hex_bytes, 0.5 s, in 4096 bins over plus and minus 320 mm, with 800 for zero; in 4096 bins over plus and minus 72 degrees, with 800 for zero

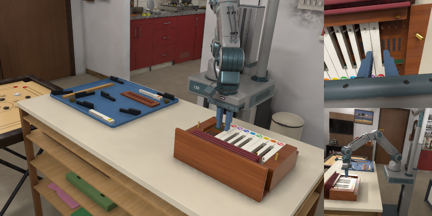R 222 437 895, 3 100 4, -73 -1 68, 20. Base. Camera 551, 2 39 92, 100 -4 0

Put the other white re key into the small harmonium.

70BA697708158129DDCA9800800800
